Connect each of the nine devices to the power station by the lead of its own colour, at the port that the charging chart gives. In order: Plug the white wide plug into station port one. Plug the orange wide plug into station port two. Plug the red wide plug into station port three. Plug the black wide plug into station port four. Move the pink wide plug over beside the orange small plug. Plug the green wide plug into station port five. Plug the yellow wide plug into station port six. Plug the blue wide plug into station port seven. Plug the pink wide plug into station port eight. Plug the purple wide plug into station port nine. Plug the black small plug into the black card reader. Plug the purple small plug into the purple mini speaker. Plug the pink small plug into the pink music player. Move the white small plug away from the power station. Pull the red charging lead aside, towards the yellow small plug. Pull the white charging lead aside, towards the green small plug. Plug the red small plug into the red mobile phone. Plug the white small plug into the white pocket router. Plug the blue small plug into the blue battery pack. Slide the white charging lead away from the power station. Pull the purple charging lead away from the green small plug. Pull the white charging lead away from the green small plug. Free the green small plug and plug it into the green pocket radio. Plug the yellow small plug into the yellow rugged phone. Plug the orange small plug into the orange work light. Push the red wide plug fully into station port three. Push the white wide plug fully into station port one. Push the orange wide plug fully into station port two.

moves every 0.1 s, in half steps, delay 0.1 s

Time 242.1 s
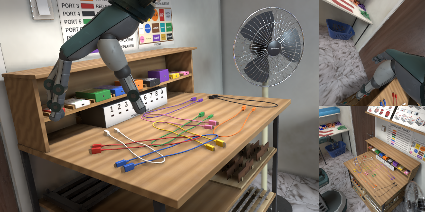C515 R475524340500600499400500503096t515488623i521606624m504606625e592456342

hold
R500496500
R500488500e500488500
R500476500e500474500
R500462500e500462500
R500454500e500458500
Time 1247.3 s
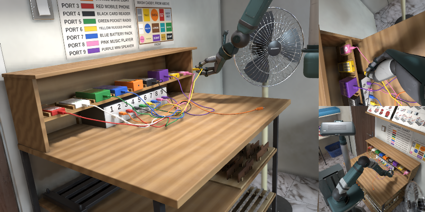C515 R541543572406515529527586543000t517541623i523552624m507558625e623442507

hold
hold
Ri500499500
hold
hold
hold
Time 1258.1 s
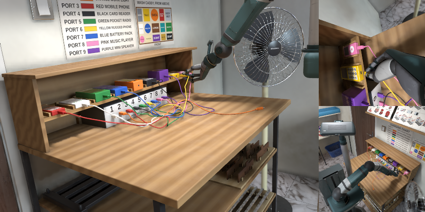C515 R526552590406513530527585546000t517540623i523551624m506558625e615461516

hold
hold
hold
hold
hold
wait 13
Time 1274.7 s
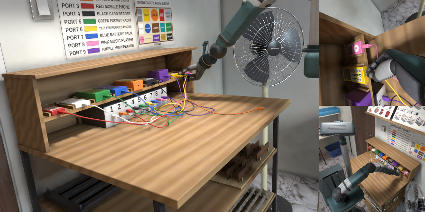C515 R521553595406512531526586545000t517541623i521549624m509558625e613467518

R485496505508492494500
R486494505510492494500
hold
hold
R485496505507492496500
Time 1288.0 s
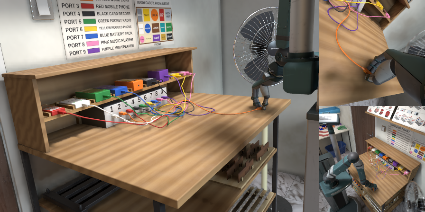C515 R596581523501600501462500593012t515532624i524560625m506560626e615442481

Rt500505500i500495500m500494500
Rt501501500i500495500m500495500
Rt501502500i500499500m500499500
Rt501507498i499498499m500498498
Rt501512496i499497498m500497497
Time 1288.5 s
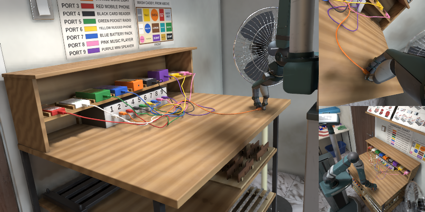C515 R596581523501600501462500593008t515533625i524555626m506555626e615442481

Rt502514496i499496498m500495497
hold
Ri499495498m499494498
hold
hold
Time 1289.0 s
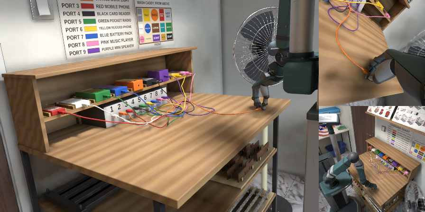C515 R596581522501600501462500593006t515534624i524555625m506555625e615442481

R500494502500498498500
R501486504499492494500
R502482509496476481500
R503484515491458467500
R504490519487444458500
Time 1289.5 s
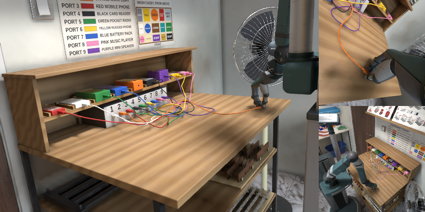C515 R596579523508600500455503589005t515535624i524556625m506555626e616439479

R503496521485436458500
R503498521483432459500
R505498522482428461500
R501500521482426465500
R497502520479426468500t500512496
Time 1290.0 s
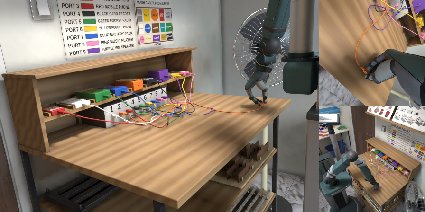C515 R599577529546589504419540543005t515535624i524556625m506555626e614441480

R495500521478426472500
R495500521477426476500
R497500522476424480500
R497500522475424484500
R495502521472424487500
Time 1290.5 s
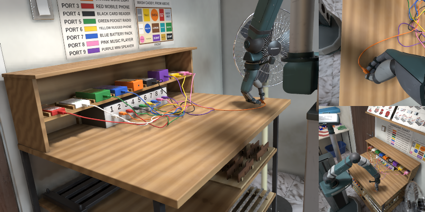C515 R598577536555580523424560476005t515535624i524556625m506555626e611448485

R491502521471426491500
R488502518468426495500
R484502515467426499500
R482502514467426502500
R478502513466428506500
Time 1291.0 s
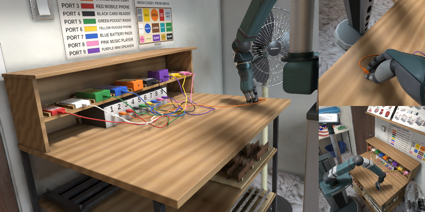C515 R594577541540585534463548420005t515535624i524556625m506555626e607459491

R476504513465432508500
R473504512467438511500
R461504507473450508500
R452506501482462506500
R447508498488472506500
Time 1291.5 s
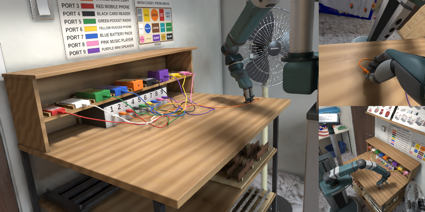C515 R586579543517596523510522403005t515535624i524556625m506555626e602472494

R447508498491476504500
R455506500493482503500
R467504501495486503500
R484502500
hold
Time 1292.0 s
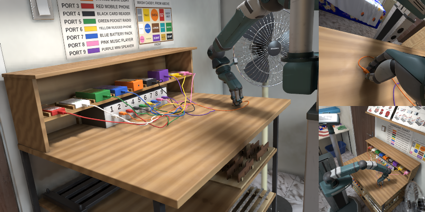C515 R574580543510598519527516405005t515535624i524556625m506555626e596480493

hold
R500500500
Rt500509497i499496499m500496498
Rt500503499i500499499m500498499
Rt500499500i500501500m500501500
Rt500497500i500503500m500503500
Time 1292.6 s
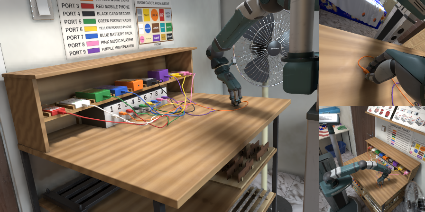C515 R574580543510598519527516405006t515534624i524556625m506555625e596480493

Rt500495500i500505500m500505500
Rm500505500
hold
Rt500501500m500503501
R500500500t500499500i500504500m500508501
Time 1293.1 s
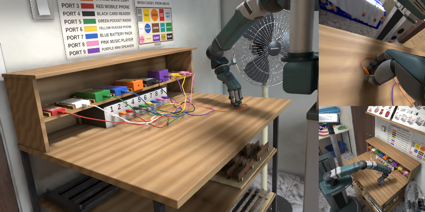C515 R574580543510598519527516405016t515529624i524561625m506559625e596480493

R500498500m500509501
R500494500m500510501
R500484500
R500474498504506499500t501500500m500502500
R503470497515522495500m500497500
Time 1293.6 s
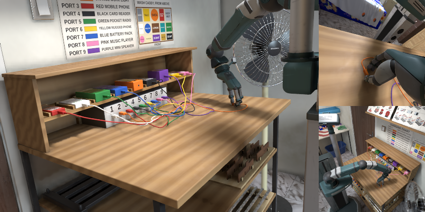C515 R574578543510598519527516405024t514528624i524565625m506570626e597477493

R505470495528538494500
R508476494538556495500m500497500
R510484492544572496500
R512490494543580500500
R513494497542582504500
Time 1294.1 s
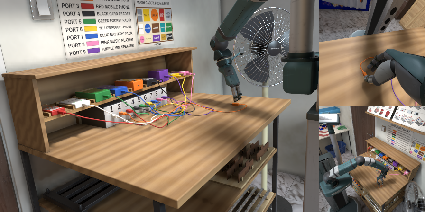C515 R576572542529588539484544412022t515528624i524565625m506566626e599459487

R513494499539582509500
R513494499536584514500
R513494499533584518500
R513494499529584523500
R513494499527582527500
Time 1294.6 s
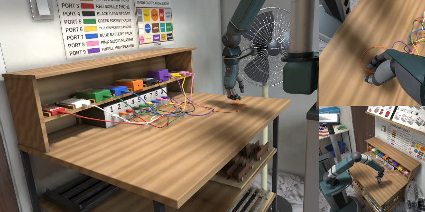C515 R580570542549580536428560465022t515528624i524565625m506566626e605447482

R513494499526582531500
R513494499524582536500
R515496499521580540500
R516496500519578543500
R516496500518576547500
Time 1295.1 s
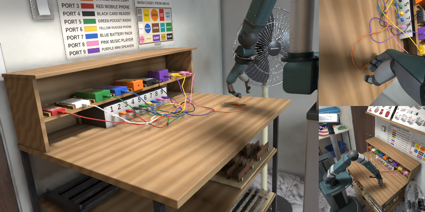C515 R584569541542589518414534538022t515528624i524565625m506566626e611440478

R519496498517574551500
R521500497516572555500
R521500497515570559500
R521502497514566563500
R522504495515562567500
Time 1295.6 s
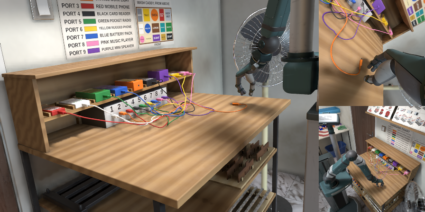C515 R587569541504599514451490587022t515528624i524565625m506566626e615439479

R524506493515558569500
R524508493514554573500
R522512493513550577500
R522516493514544579500
R522518493514538579500
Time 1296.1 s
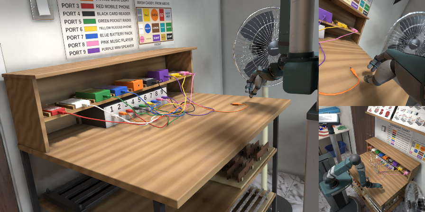C515 R591570539454582535514468594022t515528624i524565625m506566626e616452490

R518518494511528566500
R512516494509518549500
R507510497506510528500
hold
hold
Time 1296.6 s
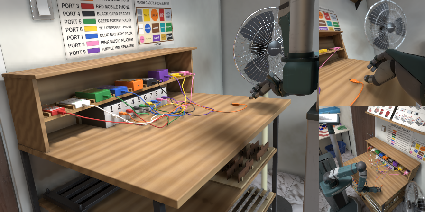C515 R593572539432552551544474586022t515528624i524565625m506566626e615467497

hold
hold
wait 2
R500486500m500499500
R500470500
R500464500
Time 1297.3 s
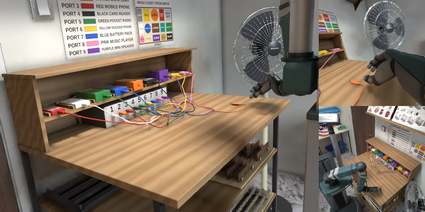C515 R593569539432552551544474586022t515528624i524565625m506565626e616464496

R500466500
R500478500
hold
hold
hold
B496500500
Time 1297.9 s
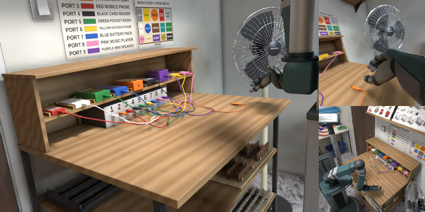C515 R593565539432552551544474586021t515528624i524565625m506565626e616459494

B484500500
B468500500
B454500500
B446500500
B445500500
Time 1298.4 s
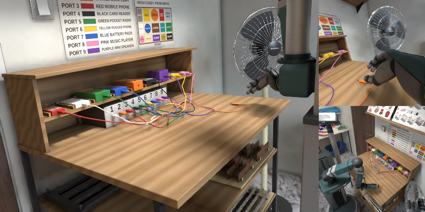C515 R584565528432552551544474586021t515528624i524565625m506565626e606459480

B450500500
B461500500
B476500500
hold
hold
